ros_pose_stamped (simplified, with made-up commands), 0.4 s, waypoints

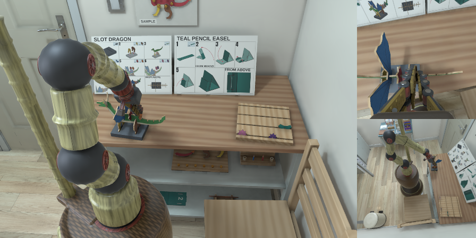R 389 210 880, 45 18 -88, 38 -92 1, 3. Base. Camera -315 -550 1691, 60 47 -65, 59 -81 -4
pose: {position: {x: 0.3887, y: 0.2102, z: 0.8802}, orientation: {x: -0.950, y: -0.189, z: -0.246, w: 0.045}}
gripper: {position: 0.0030}
base: {forward: 0.0000, left: 0.0000, turn_left: 0.000}

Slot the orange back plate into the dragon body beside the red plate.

pose: {position: {x: 0.3889, y: 0.2101, z: 0.8768}, orientation: {x: -0.950, y: -0.189, z: -0.245, w: 0.045}}
gripper: {position: 0.0000}
base: {forward: 0.0002, left: 0.0001, turn_left: 0.000}
